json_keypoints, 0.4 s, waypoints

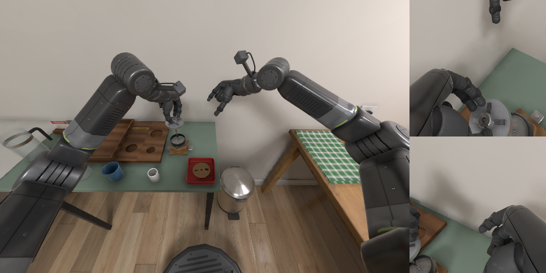R 584 -117 212, -6 61 -79, 100 10 0, 58, tips 15 -3 124, 15 97 125, 6 44 74, -10 40 66, -21 39 59. L 567 37 179, 0 -1 -100, -90 43 0, 31, tips 15 -26 123, 23 -71 125, 6 -73 125, -10 -40 65, -21 -39 59. Base. Camera 140 -14 499, 69 -11 -71, -15 -99 2
{"right": {"points": [590.7, -190.1, 306.9, 544.9, -120.7, 212.1, 622.4, -113.1, 212.1], "thumb": [14.6, -2.8, 124.2], "index": [14.9, 96.5, 125.4], "middle": [6.3, 43.7, 74.2], "ring": [-9.6, 40.2, 65.8], "little": [-21.1, 38.7, 59.4]}, "left": {"points": [566.4, 37.8, 299.2, 543.5, 48.2, 179.1, 589.9, 26.1, 179.3], "thumb": [15.2, -25.6, 123.4], "index": [23.4, -71.2, 125.1], "middle": [6.2, -72.7, 125.1], "ring": [-9.7, -39.9, 64.9], "little": [-21.2, -39.0, 58.9]}, "base": [0.0, 0.0, 0.000]}

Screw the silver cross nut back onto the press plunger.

{"right": {"points": [591.1, -189.7, 306.9, 544.9, -120.7, 211.9, 622.6, -112.5, 212.2], "thumb": [14.7, -3.3, 124.2], "index": [15.0, 96.6, 125.4], "middle": [6.3, 43.9, 73.7], "ring": [-9.7, 40.1, 65.9], "little": [-20.9, 38.8, 59.4]}, "left": {"points": [565.8, 36.7, 296.3, 541.9, 47.6, 176.4, 589.0, 25.2, 176.3], "thumb": [14.8, -23.5, 124.5], "index": [24.0, -70.5, 125.2], "middle": [6.2, -69.9, 125.3], "ring": [-9.8, -40.1, 65.6], "little": [-20.7, -39.0, 58.7]}, "base": [-0.2, 0.1, 0.000]}
